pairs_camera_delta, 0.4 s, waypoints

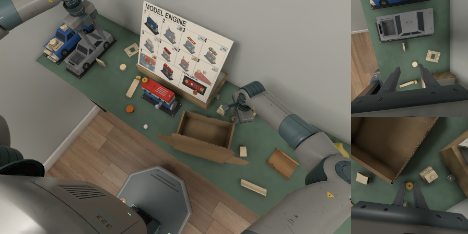R 285 7 875, 7 35 93, -16 -92 35, 23. L -369 -355 859, 7 35 94, 56 -79 25, 64. Base. Camera 1698, -7 -35 -94

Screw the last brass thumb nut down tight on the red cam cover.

R: position x=-5 y=-10 z=-24 rotation rx=-0.2 ry=-0.3 rz=-0.9 grip=-23 | L: position x=+0 y=+0 z=+0 rotation rx=+0.1 ry=-0.1 rz=+0.0 | base forward=+0 left=+0 turn_left=+0.0
